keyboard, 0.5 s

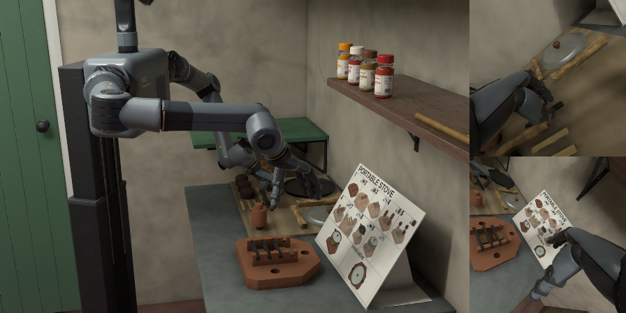R 130 530 1296, 0 100 0, 80 0 61, 96, tips 17 -13 122, 29 106 123, 6 107 125, -18 107 121. L 116 801 1935, 1 100 1, -99 1 -14, 14, tips 17 -31 124, 25 -62 125, 6 -62 125, -13 -40 67. Base. Camera 845, -1 31 95, 100 3 0

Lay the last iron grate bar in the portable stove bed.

L> f14
